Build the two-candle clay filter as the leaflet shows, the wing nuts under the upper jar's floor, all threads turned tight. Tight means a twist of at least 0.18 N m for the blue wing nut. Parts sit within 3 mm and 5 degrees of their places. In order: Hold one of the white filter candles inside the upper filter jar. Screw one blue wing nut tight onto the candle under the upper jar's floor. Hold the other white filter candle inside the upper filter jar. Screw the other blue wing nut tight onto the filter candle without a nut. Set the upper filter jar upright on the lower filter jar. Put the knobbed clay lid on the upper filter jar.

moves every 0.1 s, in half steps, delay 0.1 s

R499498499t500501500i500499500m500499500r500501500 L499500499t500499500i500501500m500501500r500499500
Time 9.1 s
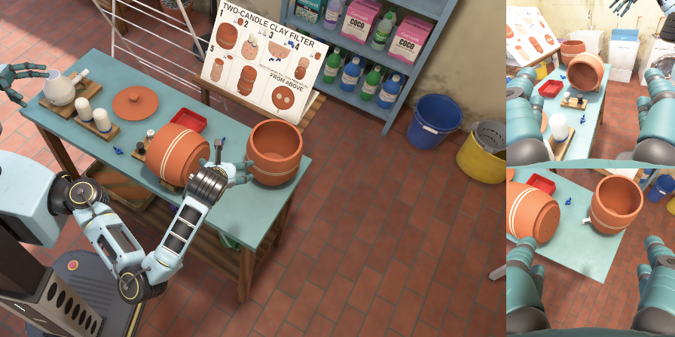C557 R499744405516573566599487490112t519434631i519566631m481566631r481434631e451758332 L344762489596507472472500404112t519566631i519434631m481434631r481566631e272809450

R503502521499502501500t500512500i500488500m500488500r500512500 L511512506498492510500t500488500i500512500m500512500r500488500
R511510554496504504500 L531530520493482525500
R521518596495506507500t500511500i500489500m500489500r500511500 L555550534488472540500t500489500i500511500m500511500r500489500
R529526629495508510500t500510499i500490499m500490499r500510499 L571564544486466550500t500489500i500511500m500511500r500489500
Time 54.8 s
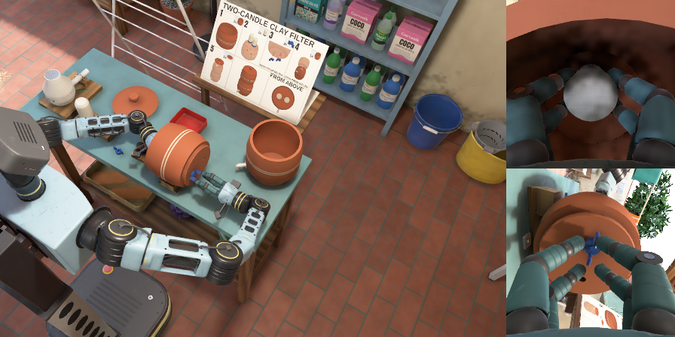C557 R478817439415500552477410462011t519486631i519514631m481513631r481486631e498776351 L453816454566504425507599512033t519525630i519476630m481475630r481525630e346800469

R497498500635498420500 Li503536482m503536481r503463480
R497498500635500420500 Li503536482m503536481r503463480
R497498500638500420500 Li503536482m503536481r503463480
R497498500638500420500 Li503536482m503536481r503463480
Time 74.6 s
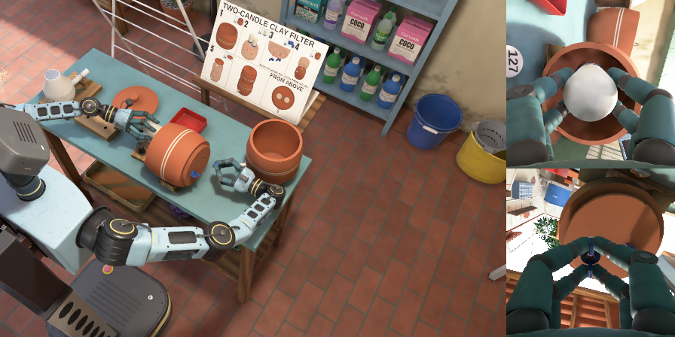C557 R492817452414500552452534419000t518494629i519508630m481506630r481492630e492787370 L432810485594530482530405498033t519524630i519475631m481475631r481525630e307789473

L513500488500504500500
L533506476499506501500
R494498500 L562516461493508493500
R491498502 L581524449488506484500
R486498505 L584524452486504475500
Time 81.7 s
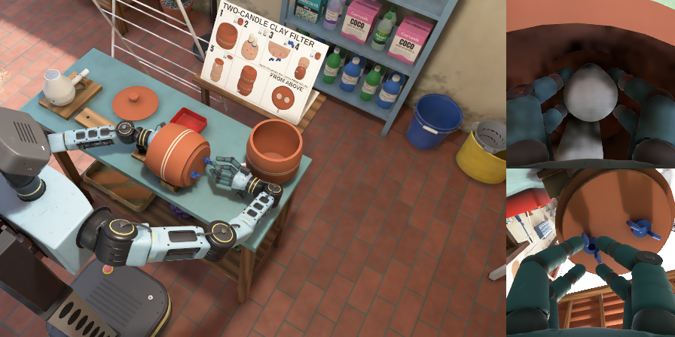C557 R490816453414500551449491414011t518486631i519513631m481514631r481486631e493786369 L462816469597505474508401511033t519524630i519475631m481475631r481525630e335809463

R481498509595500445500 Li501533485m501533485r501468486
R468498515548500470500e499502501 Li501533485m501533485r501468486
R468498515482500510500e501494501 Li501533485m501533485r501468486
R478498509425500542500 Li501533485m501533485r501468486
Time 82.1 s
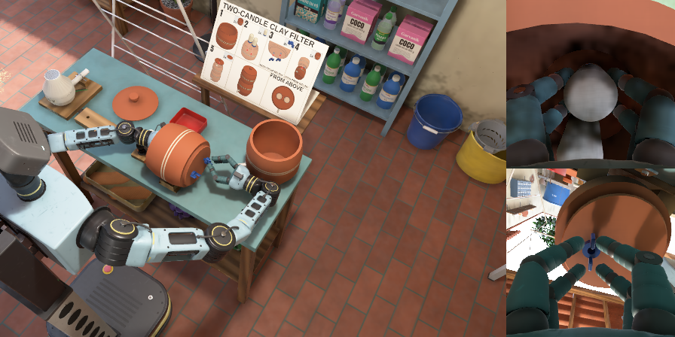C557 R486816455414500551452532419011t518486631i519514631m481514631r481486631e492787369 L462816469597505474508401511033t519524630i519475631m481475631r481525630e335809463

R489498502389502564500 Li501533485m501533485r501468486
R494498500372500573500 Li501533485m501533485r501468486
R496498498365500577500 Li501533485m501532485r501468486
R496498498364500578500 Li501533485m501532485r501468486
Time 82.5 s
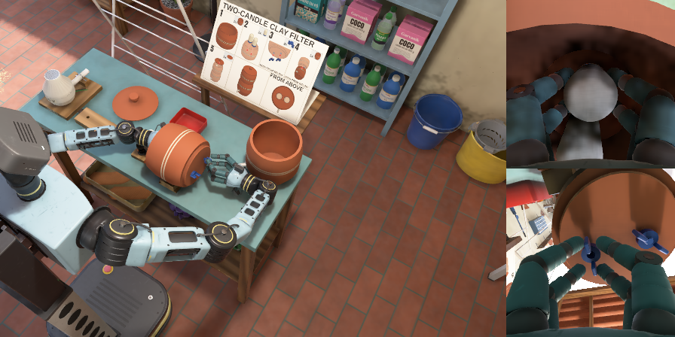C557 R485817456414500551453460421012t518486631i519514631m481515631r481486631e493785369 L462816469597505475508401511033t519524630i519475631m481475631r481525630e335809463

R496498498364500578500 Li501533485m501532485r501468486
R496498498364500578500 Li501533485m501533485r501468486
R496498498364500578500m500499500 Li501533485m501533485r501468486
R496498498364500578500t500501500e505482512 Li501533485m501533485r501468486
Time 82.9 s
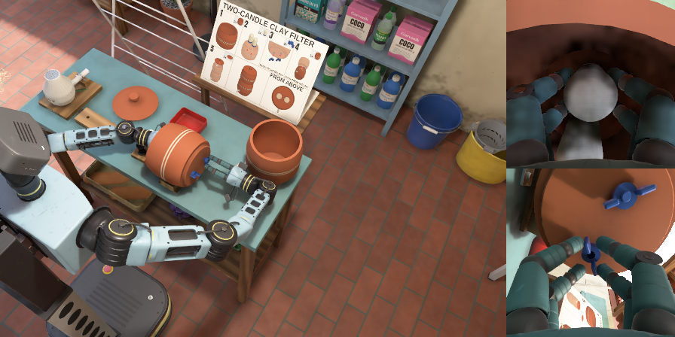C557 R485816456414500551485404475012t518485631i519514631m481515631r481486631e494783369 L462816469597505475508401511033t519524630i519475631m481475631r481525630e335809463

R496498498364500578500 Li501533485m501533485r501468486
R497496500364502578500 Li501533485m501533485r501468486
R497496500364502578500m500498499 Li501533485m501533485r501468486
R496496498364500578500 Li501533485m501533485r501468486
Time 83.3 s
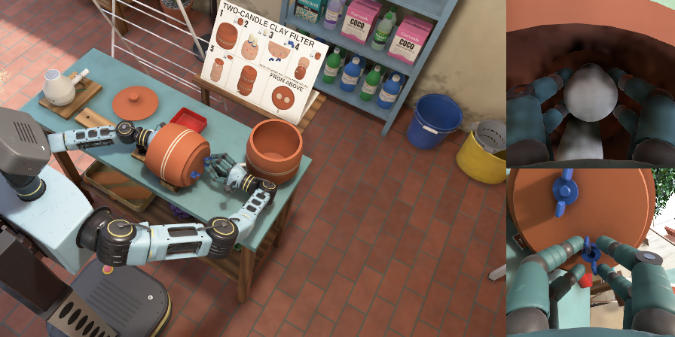C557 R485816456414500551527415546012t518486631i519514631m481515631r481486631e495780370 L462816469597505475508401511033t519524630i519475631m481475631r481525630e335809463

R496498498364500581500 Li501533485m501532485r501468486
R497496500369500576500 Li501533485m501533485r501468486
R497498500405500555500 Li501533485m501533485r501468486
Rm500498500 Li501533485m501533485r501468486
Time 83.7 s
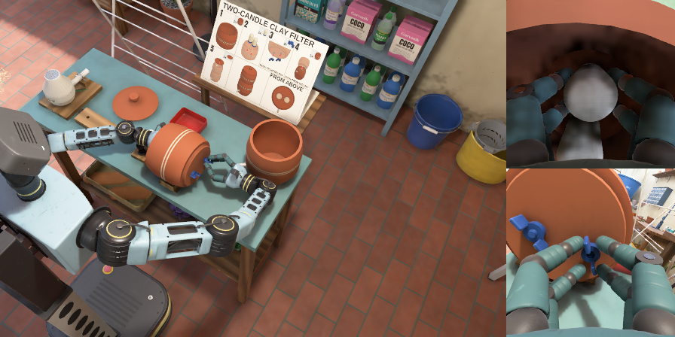C557 R485816456414500551550480584012t518486631i519514631m481514631r481486631e495778371 L462816469597505475508401511033t519524630i519475631m481475631r481525630e335809463

R496498498477500513500 Li501533485m501533485r501468486
Rt501501500 Li501533485m501533485r501468486
Li501533485m501533485r501468486
Li501533485m501533485r501468486
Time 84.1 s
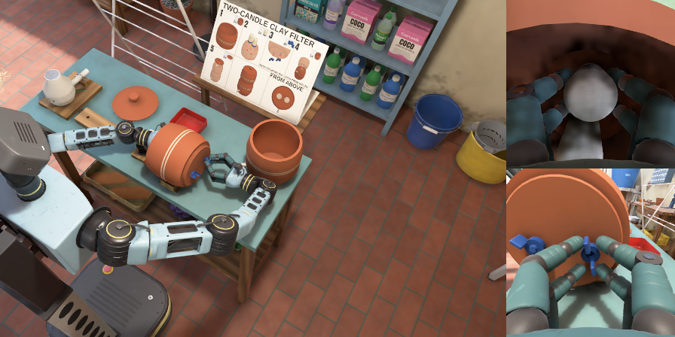C557 R485816456414500551551491586011t519486631i519514631m481514631r481486631e496778371 L462816469597505474508401511033t519524630i519475631m481475631r481525630e335809463

R500498497 Li501533485m501533485r501468486
R515498490 Li501533485m501533485r501468486
R528498480507500496500t499501499m500499499 Li501533485m501533485r501468486
R527498482543500476500 Li501533485m501533485r501468486
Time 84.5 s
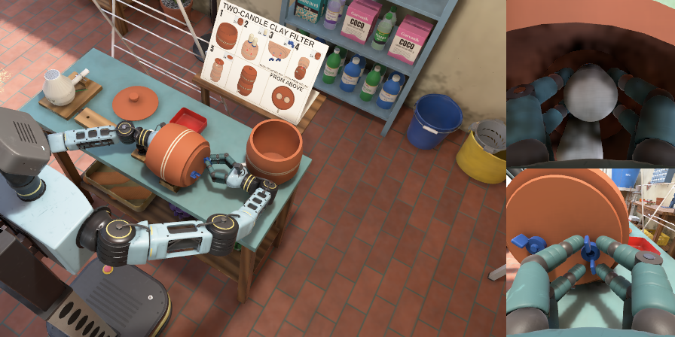C557 R487816455414500551551491586011t519486631i519514631m481513631r481486631e495778372 L462816469597505474508401511033t519524630i519475631m481475631r481525630e335809463

R516498485582500454500m500500499e496506504 Li501533485m501533485r501468486
R505500493613500434500m500501500 Li501533485m501533485r501468486
R499500496629500425500t500499501 Li501533485m501533485r501468486
R499500499634500421500 Li501533485m501533485r501468486
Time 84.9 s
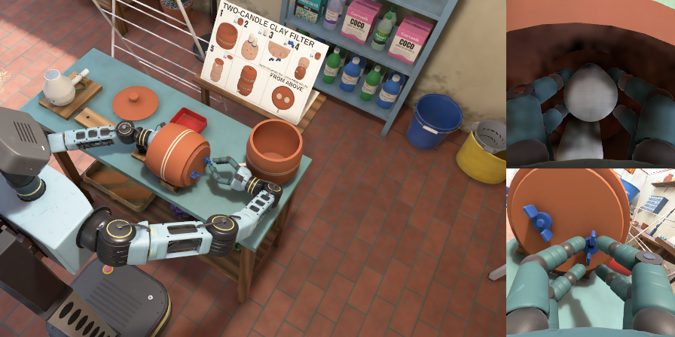C557 R489816453414500551540437567010t518487631i519514631m481513630r481486631e495780371 L462816469597505474508401511033t519524630i519475631m481475631r481525630e335809463

R497500500635500420500 Li501533485m501533485r501468486
R497498500636500422500 Li501533485m501533485r501468486
R497498500636500422500 Li501533485m501533485r501468486
R497498497636500422500 Lt499482495i501533485m501533485r501468486
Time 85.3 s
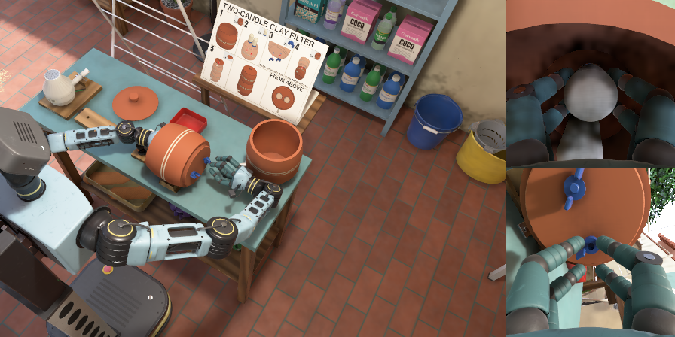C557 R489816453414500551501400502011t518486631i519514631m481513631r481486631e494782371 L462816469597505474508401511033t519524630i519475631m481475631r481525630e335809463

R499498499636500419500 Li501533485m501533485r501468486
R496498498636500419500e497508500 Li501533485m501533485r501468486
R497498500636500419500 Li501533485m501532485r501468486
R497498500636500422500 Li501533485m501532485r501468486
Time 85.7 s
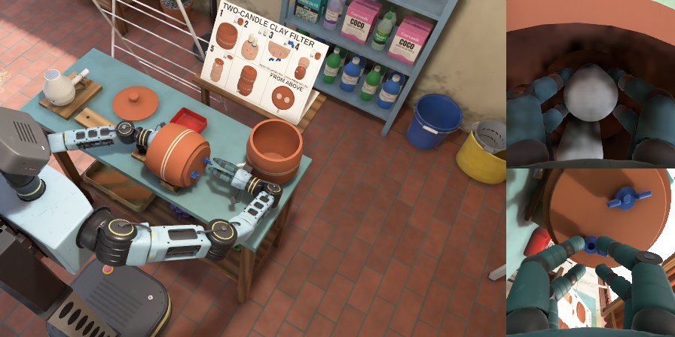C557 R489816453414500551462433436011t518486631i519514631m481513631r481486631e494784370 L462816469597505474508401511033t519525631i519475631m481475631r481525630e335809463

R499498499636500422500 Li501533485m501532485r501468486
R497498500636500422500 Li501533485m501532485r501468486
R494498500631500424500 Li501533485m501532485r501468486
R480498507595500445500 Li501533485m501532485r501468486
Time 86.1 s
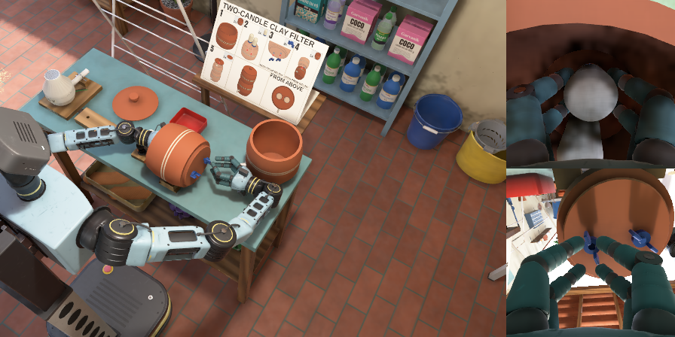C557 R489816454414500551449512415011t518486631i519514631m481513631r481486631e493786370 L462816469597505474508401511033t519525631i519475631m481475631r481525630e335809463

R466498516547500472500 Li501533485m501532485r501468486
R468498515482500510500 Li501533485m501532485r501468486
R478498509425500542500 Li501533485m501532485r501468486
R489498502389500564500e505484506 Li501533485m501532485r501468486
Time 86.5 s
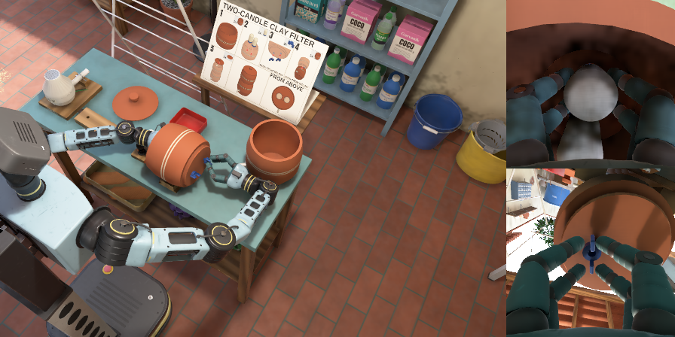C557 R485816456414500551450520416011t518486631i519514631m481513631r481486631e493787369 L462816469597505474508401511033t519525631i519475631m481475631r481525630e335809463

R494498500372500573500 Li501532485m501532485r501468486
R496498498367500576500 Li501532484m501532485r501468485
R496498498364500578500 Li501532484m501532485r501468485
R496498498364500578500t500500499 Li501532485m501532485r501468486
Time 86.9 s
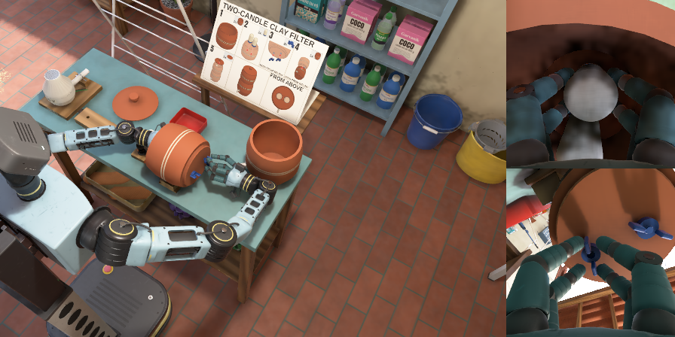C557 R485817456414500551458442430012t518486632i519514631m481514631r481486631e494784369 L462816469597505475508401511033t519525631i519475630m481475630r481525630e335809463

R496498498364500578500m500499500 Lt499481494i501533485m501532485r501468485
R496498498364500578500 Li501533485m501532485r501468485
R496498498364500578500t500501500m500499501 Li501533485m501532485r501468485
R496496498364500578500e505482512 Li501533485m501532485r501468485
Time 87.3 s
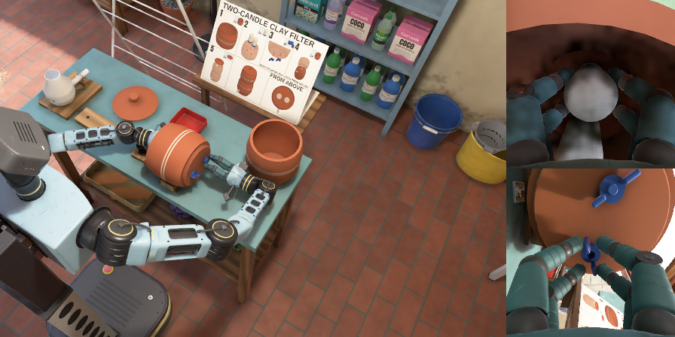C557 R485817456414500551496400493012t518485631i519514631m481515631r481486631e494782370 L462816469597505475508401511033t519525630i519475630m481475630r481525630e335809462

R496496498364500578500 Li501533485m501532485r501468485
R497496500364500578500t501502500m500499500
R497496500364500578500
R497498500362500580500m500499499
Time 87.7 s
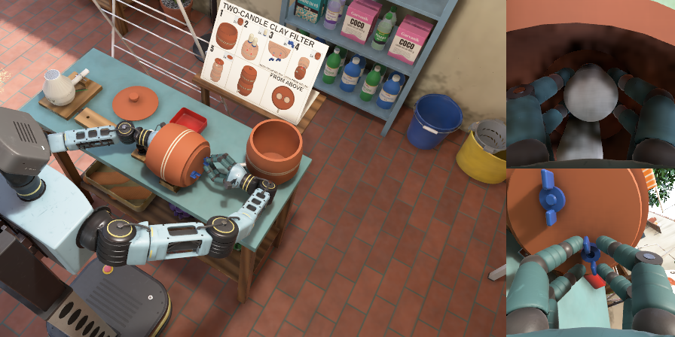C557 R485816456414500551536429560012t519486631i519514631m481514632r481486631e495779371 L462816469597505475508401511033t519525630i519475630m481475630r481525630e335809463

R500498497369502576500t500502499
R513496488405502555500
R528498480452500527500
R527498482518500490500
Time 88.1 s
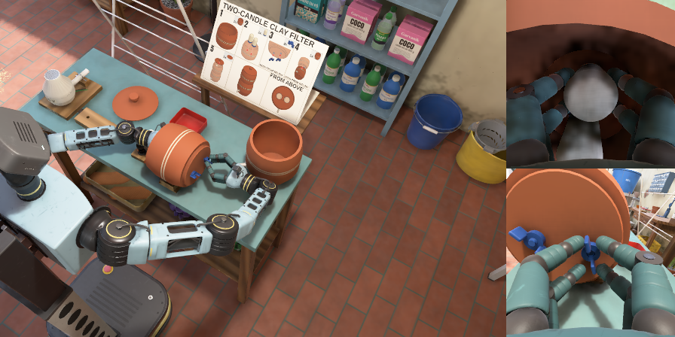C557 R486816455414500551551487585011t519486631i519514631m481514631r481486631e496778371 L462816469597505475508401511033t519525630i519475630m481475630r481525630e335809463

R516498488575500458500
R505500493611500436500t500499500e497510505
R499498496629500425500
R497498497634500421500
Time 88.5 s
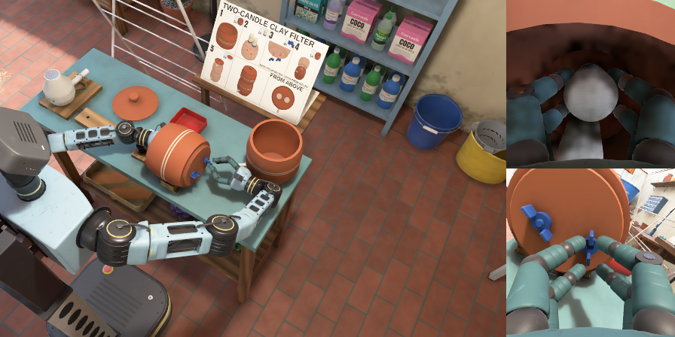C557 R489816453414500551540437566011t519487631i519514631m481514631r481486631e495779371 L462816469597505474508401511033t519525631i519475630m481475630r481525630e335809463

R496498498635500420500
R497500500635500420500
R497498500636500422500
R497500500636500422500
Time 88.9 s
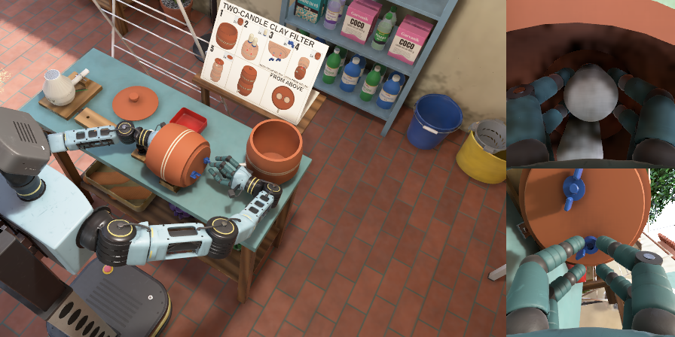C557 R489816454414500551501400502011t519486631i519514631m481514631r481486631e495781370 L462816469597505474508401511033t519525631i519475630m481475630r481525630e335809463

R499500499636500419500
R499498499636500419500
R499498499636500419500
R497498500635500420500e496508504
